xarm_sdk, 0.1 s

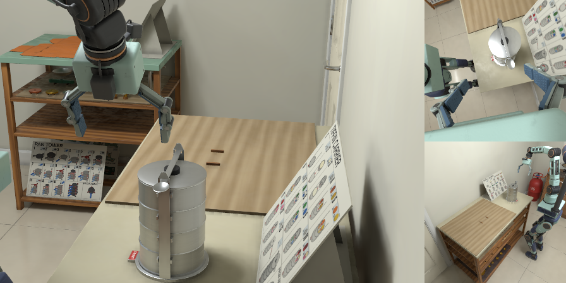R 458 -99 1181, -1 43 -90, 100 2 0, 138. Base. Camera 758 -1053 1552, -14 92 -36, 99 16 2
arm.set_servo_cartesian([458.3, -99.4, 1180.9, -179.7, -25.6, 90.9])
arm.set_gripper_position(847)
base.move(0.0, 0.0, 0.0)

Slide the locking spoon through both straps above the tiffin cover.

arm.set_servo_cartesian([456.2, -99.9, 1181.9, -179.3, -25.8, 90.8])
base.move(0.1, 0.0, 0.0)
